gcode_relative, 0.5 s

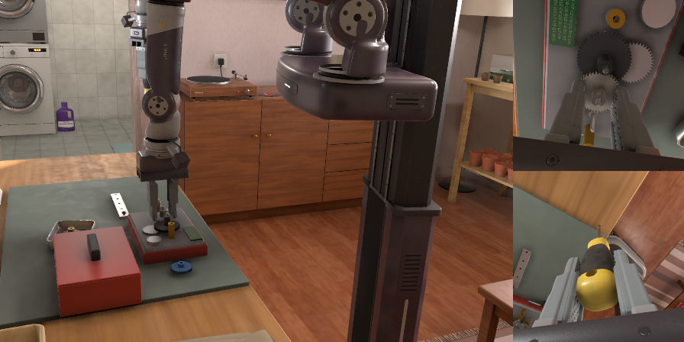R 462 -321 1124, 1 0 -100, -57 -82 -1, 32. L 406 121 910, 0 0 -100, 96 27 0, 28. Base. Camera 352 1134 1331, -13 -94 -31, -99 12 4

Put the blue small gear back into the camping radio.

T1 G91 G1 X0.0 Y0.0 Z0.0 A0.0 B0.0 C0.0 S0.0
T2 G91 G1 X-2.8 Y10.6 Z26.2
